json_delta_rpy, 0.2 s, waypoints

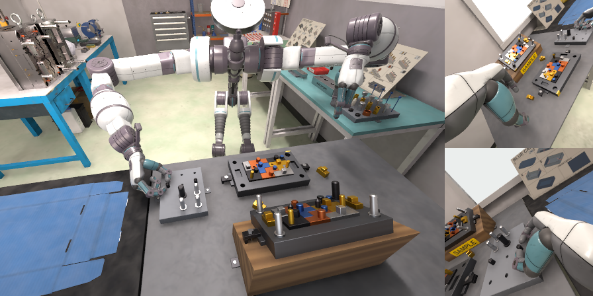R 827 -259 32, 16 87 -46, 98 -20 -4, 7, tips 24 38 133, 26 78 136, 8 52 86. L 638 330 228, 0 0 -100, -95 30 0, 42, tips 22 -15 154, 22 -100 155, 8 -54 93. Base. Camera 1270 -65 573, -77 -1 -64, 0 100 -1

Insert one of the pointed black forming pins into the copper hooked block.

{"right": {"position": {"x": -2.8, "y": -1.7, "z": 8.7}, "rotation": {"roll": -0.5, "pitch": 0.1, "yaw": 0.2}, "grip": 0.07, "thumb": {"thumb_x": 0.1, "thumb_y": -0.8, "thumb_z": 0.1}, "index": {"index_x": -0.2, "index_y": 0.5, "index_z": 0.0}, "middle": {"middle_x": 0.4, "middle_y": 1.9, "middle_z": 5.4}}, "left": {"position": {"x": 16.0, "y": -48.4, "z": -13.1}, "rotation": {"roll": -0.1, "pitch": -0.2, "yaw": 6.9}, "grip": 0.25, "thumb": {"thumb_x": -0.5, "thumb_y": -9.0, "thumb_z": 0.0}, "index": {"index_x": 0.5, "index_y": 10.5, "index_z": 0.0}, "middle": {"middle_x": 0.0, "middle_y": 0.0, "middle_z": -0.7}}}
